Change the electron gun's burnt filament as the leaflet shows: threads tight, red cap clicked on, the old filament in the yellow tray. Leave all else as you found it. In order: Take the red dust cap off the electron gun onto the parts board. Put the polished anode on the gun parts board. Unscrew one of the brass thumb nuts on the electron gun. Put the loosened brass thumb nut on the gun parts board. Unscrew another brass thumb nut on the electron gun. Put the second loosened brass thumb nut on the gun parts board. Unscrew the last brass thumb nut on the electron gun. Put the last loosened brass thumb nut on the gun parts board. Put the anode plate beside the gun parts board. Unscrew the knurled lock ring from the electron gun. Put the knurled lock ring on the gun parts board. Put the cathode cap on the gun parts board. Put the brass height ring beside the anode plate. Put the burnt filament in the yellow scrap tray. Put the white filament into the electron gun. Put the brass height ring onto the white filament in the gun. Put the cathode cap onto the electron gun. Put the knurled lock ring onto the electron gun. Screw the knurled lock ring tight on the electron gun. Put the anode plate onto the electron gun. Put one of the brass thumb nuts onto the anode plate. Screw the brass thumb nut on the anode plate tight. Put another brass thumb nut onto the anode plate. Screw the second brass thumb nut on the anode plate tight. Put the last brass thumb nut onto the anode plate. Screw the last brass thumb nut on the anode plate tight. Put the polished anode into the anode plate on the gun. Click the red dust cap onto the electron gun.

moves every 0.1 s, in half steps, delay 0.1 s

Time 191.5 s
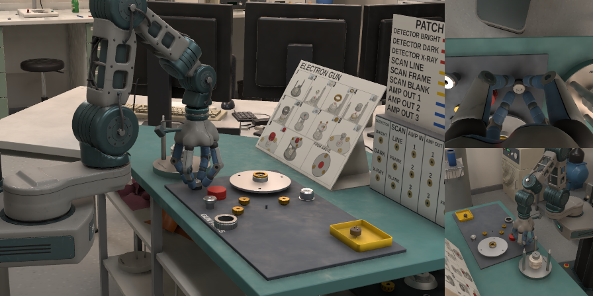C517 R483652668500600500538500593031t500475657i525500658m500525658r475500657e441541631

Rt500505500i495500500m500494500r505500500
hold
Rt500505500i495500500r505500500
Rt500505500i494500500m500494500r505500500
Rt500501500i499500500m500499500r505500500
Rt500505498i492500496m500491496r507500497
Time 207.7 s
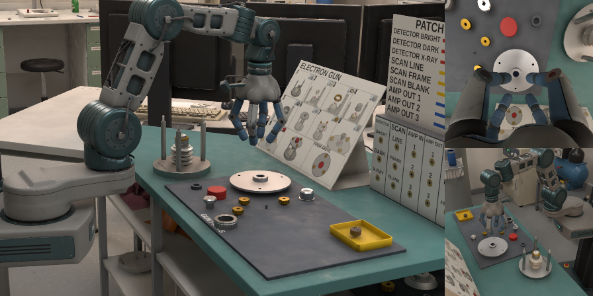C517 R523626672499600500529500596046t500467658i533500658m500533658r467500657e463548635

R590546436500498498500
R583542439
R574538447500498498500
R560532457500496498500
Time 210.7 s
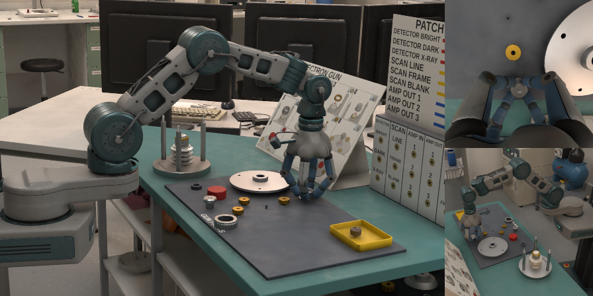C517 R551653652500600500534500594027t500477657i523500657m500523657r477500657e487564630

R500458500
R489442506
R472432520
R447434540
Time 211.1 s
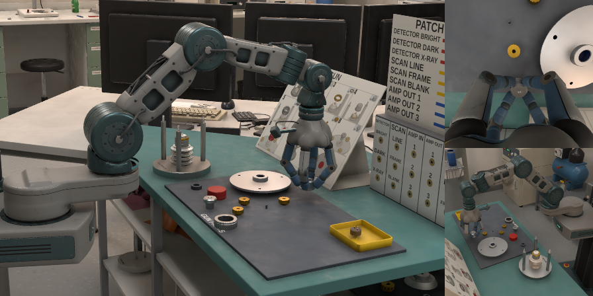C517 R551645652500600500534500594027t500477656i523500657m500523657r477500657e485561629

R426440557
R411446562e428458529
R406450566
R406450566
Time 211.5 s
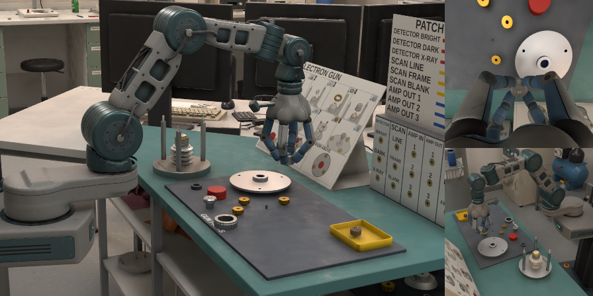C517 R537632663501600500534500594027t500477656i523500657m500523657r477500657e472552633

R408450566
R408452566
R408454568
R405460570
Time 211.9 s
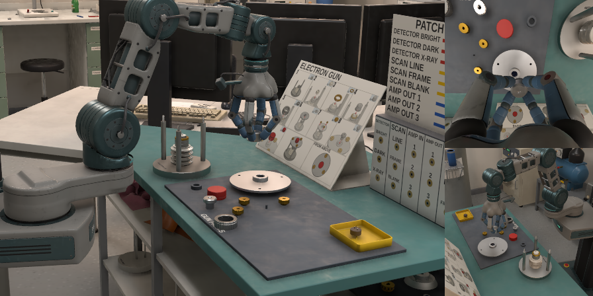C517 R517622677501600500534500594027t500477656i523500657m500523657r477500657e457546637

R402470569
R401482571
R399492573
R404496569
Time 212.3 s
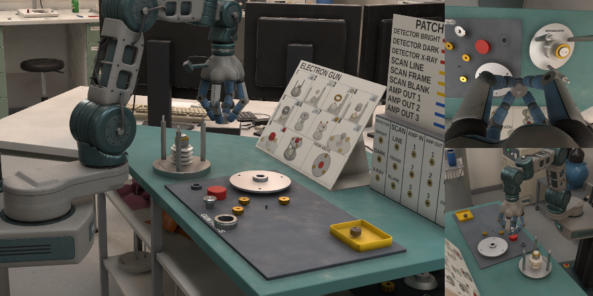C517 R496615691501600500534500594027t500477656i523500657m500523657r477500657e445544640

R410498564
R424500554
R438500545
R459500530
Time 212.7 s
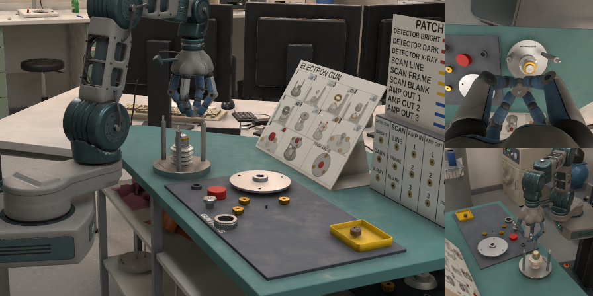C517 R478615705501600500534500594027t500477656i523500657m500523657r477500657e437543645

R482500513
hold
hold
Rt500509497i483499492m500483492r516499493
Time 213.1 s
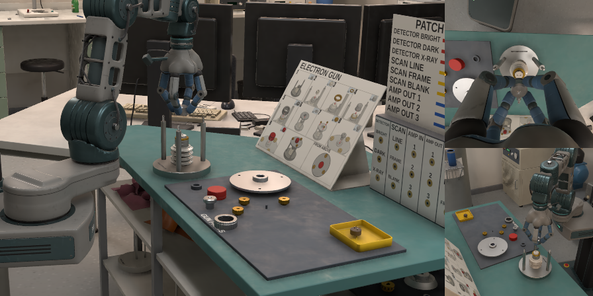C517 R472615709500600500534500594027t500477656i523500657m500523657r477500657e435543647

R500498500
R500508500
R498526500
R498542498
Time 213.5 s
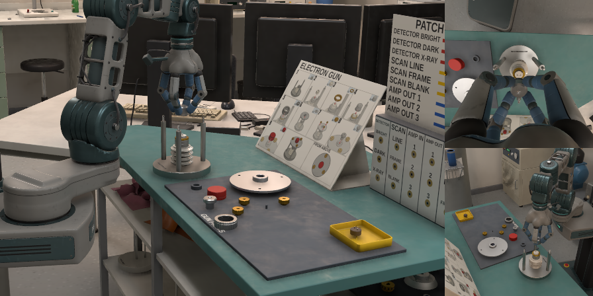C517 R472616709500600500534500594027t500477657i523500657m500523657r477500657e435543647

R500550498
R500546498
R500534500
R498524500
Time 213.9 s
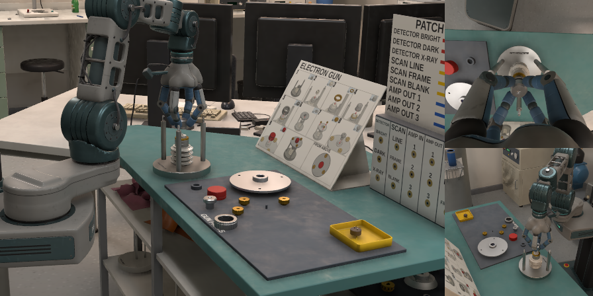C517 R472626709500600500534500594027t500477657i523500657m500523657r477500657e436544648

R500518500
R500514500
R500514500t500509496i483499492m500484492r516499492
R500510500i483499492r516499492
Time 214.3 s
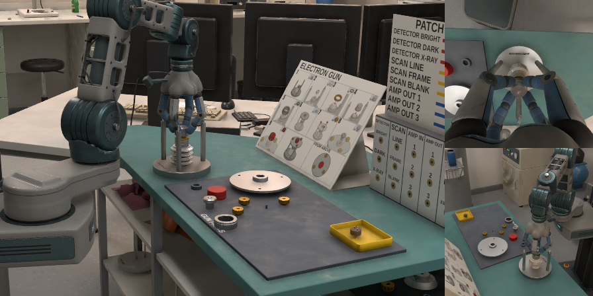C517 R472630709500600500534500594027t500477657i523500657m500523657r477500657e437544649

R500504500i483499492r516499492
Ri483499491r516499492
Ri483499491r516499492
Ri483499491r516499492
Rt500507497i487499494m500488494r512499494
